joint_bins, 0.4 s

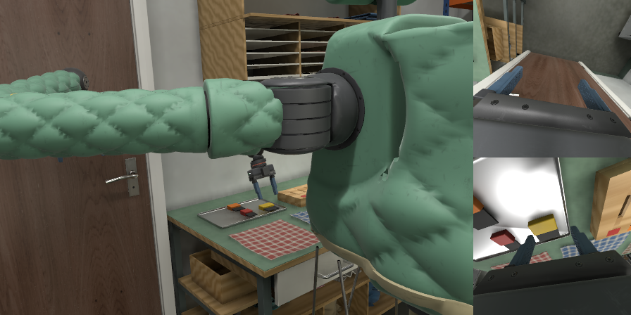R joints 80 40 -99 80 97 -91 -136, 823 -274 863, -36 -3 -93, -7 -100 6, 71. L joints 93 66 -84 102 93 -98 36, 755 467 1159, 0 0 -100, 0 100 0, 110. Torso joints 734. Base. Camera -430 707 1346, 82 -54 -19, -56 -83 -6

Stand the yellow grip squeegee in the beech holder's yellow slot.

124 123 131 120 135 124 114 164 128 128 128 128 128 128 128 255 128 128 128 128
